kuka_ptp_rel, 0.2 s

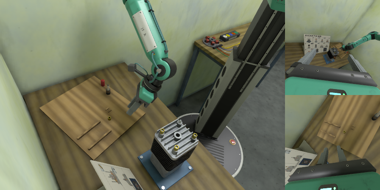R joints 34 68 -86 106 17 -66 -31, 421 -483 159, 30 -41 -86, -95 -22 -23, 30. L joints 26 33 -21 112 -88 66 -24, 556 101 520, 18 -92 -34, -91 -29 29, 110. Torso joints 935. Camera 889 -359 754, -68 -12 -72, -29 95 11

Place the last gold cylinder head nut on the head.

R: PTP_REL {A1 -1.64, A2 -0.92, A3 -4.53, A4 -4.95, A5 -8.10, A6 2.70, A7 -5.72}
L: PTP_REL {A1 0.14, A2 0.02, A3 0.02, A4 0.06, A5 0.02, A6 0.06, A7 0.19}
SET_torso({t1 -1.5})
